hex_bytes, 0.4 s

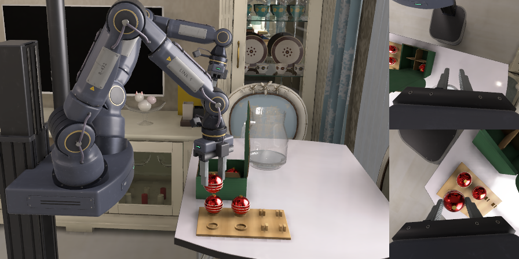R 58 518 1243, 0 100 1, 75 -1 66, 54. L 60 400 1760, -22 95 -21, -12 18 98, 24. Base. Camera 1413, 0 29 96, 100 -1 0

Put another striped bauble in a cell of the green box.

B51ACD81F8008008008AF7FE804801800800800C8E800800800
